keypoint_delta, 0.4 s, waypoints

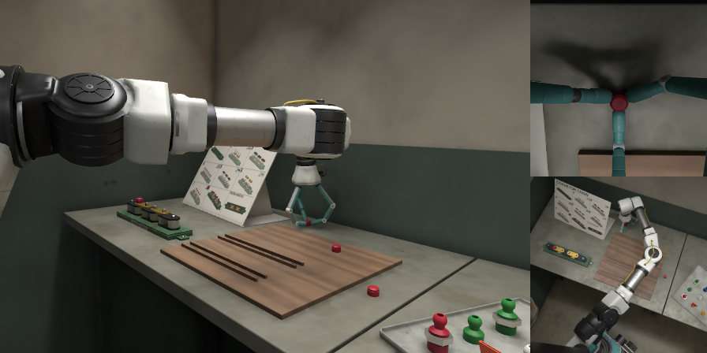R 133 300 1074, 6 100 6, 23 5 -97, 16, tips 0 -14 167, 13 8 167, -12 7 167. Base. Camera 285, 0 13 99, 100 -2 0

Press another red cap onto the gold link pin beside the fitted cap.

R455468448503500487497498515t500504498i495496498m505497498 B500500500
